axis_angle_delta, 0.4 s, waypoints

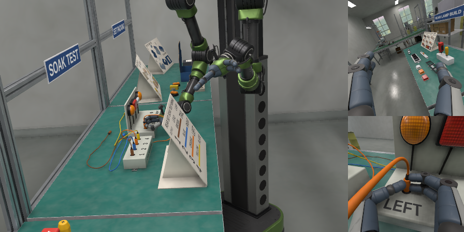R 360 -273 859, 80 -57 -18, -55 -82 13, 4, tips 0 -9 126, 12 13 131, -12 12 131. L 572 464 1253, 81 58 -7, 50 -75 -43, 126, tips 0 75 145, 12 -74 147, -12 -74 147. Base. Camera 1475 1313 1556, -61 -73 -32, -75 66 -9

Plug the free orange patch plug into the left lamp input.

right position: -0.1 0.0 0.0; rotation: -0.13 0.99 -0.01 0.2; gripper: 0.7; thumb: 0.0 -0.8 0.2; index: 0.0 0.4 -0.1; middle: 0.0 0.4 -0.1
left position: 0.0 0.0 0.0
base: 0.0 0.0 0.0
